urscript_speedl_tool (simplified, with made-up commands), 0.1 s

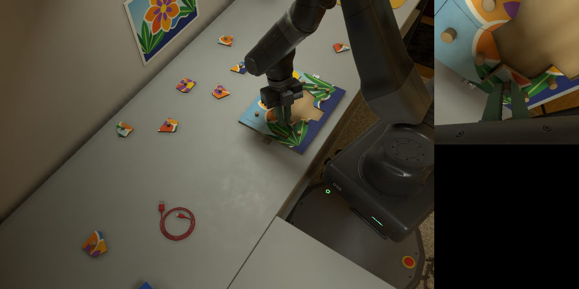R 132 893 663, 12 94 -33, 94 0 35, 11. Base. Camera 937, -6 83 55, 100 8 0

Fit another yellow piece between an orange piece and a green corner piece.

speedl(in_tool([0.007, 0.000, 0.019, 0.00, 0.00, 0.00]), a=5)
rq_move(255)
set_base([0.000, 0.000, 0.00])
